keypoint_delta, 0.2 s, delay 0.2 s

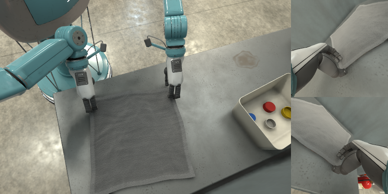R -150 598 271, 1 100 -6, 20 -6 -98, 36, tips 15 21 124, 21 72 125, 4 72 125. L 126 598 327, 1 100 -6, -20 6 98, 36, tips 15 -21 124, 21 -72 125, 4 -72 125. Camera 618, 6 90 44, 100 -6 0

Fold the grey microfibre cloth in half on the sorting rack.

R500510500501499495499500504t500500500i500500500m500500500 L500510500500501503502500495t500501500i500500500m500501500
